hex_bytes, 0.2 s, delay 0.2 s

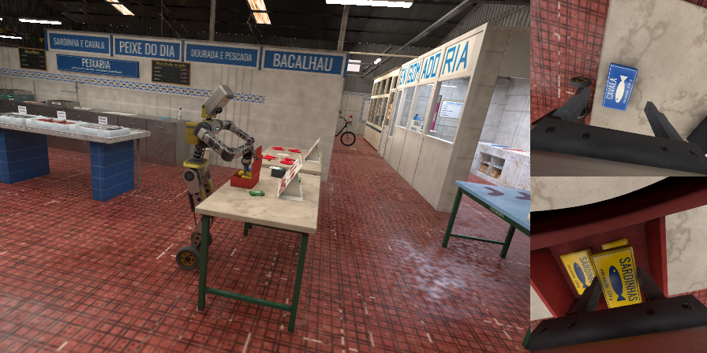R -92 606 2285, 0 100 0, -20 0 -98, 59. L -95 629 2800, 0 100 0, 98 0 -19, 95. Base. Camera 711, 3 26 96, 99 -10 0

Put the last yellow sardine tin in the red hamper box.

8017FD8CA8008008008D17F9803949800800800220800800800
